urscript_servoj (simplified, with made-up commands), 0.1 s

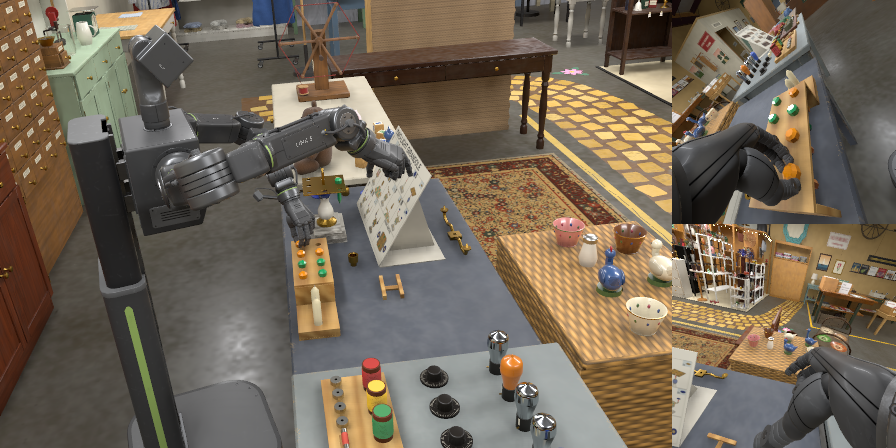R joints 3 112 8 112 99 -49 65, 501 -360 398, 21 44 -87, 90 -44 0, 53, tips 12 -5 104, 12 84 105, 5 37 62, -8 34 55, -18 33 50. L joints 72 33 -97 122 54 -50 23, 364 -36 98, 0 0 -100, -27 96 0, 15, tips 14 -25 104, 20 -54 105, 5 -52 105, -8 -33 53, -18 -33 48. Torso joints 703. Base. Camera -21 -1568 961, 27 84 -46, 94 -34 -7
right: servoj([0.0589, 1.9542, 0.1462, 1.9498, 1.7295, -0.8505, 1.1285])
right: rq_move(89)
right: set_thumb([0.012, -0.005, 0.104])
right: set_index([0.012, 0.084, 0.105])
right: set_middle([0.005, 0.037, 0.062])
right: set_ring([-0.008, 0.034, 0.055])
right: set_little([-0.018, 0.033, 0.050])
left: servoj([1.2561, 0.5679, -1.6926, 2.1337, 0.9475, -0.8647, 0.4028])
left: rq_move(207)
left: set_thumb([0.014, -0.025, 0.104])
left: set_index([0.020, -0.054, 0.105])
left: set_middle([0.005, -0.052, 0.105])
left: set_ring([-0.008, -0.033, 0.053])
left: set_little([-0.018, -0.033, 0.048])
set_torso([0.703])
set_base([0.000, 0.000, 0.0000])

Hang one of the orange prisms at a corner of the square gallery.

right: rq_move(88)
right: set_index([0.012, 0.083, 0.105])
right: set_middle([0.005, 0.037, 0.061])
right: set_little([-0.018, 0.033, 0.049])
left: servoj([1.2901, 0.5708, -1.6746, 2.1570, 0.9862, -0.8871, 0.4100])
left: rq_move(253)
left: set_thumb([0.015, -0.037, 0.101])
left: set_index([0.019, -0.047, 0.103])
left: set_middle([0.005, -0.045, 0.103])
left: set_ring([-0.008, -0.033, 0.052])
left: set_little([-0.017, -0.033, 0.046])
set_base([0.000, 0.000, 0.0003])
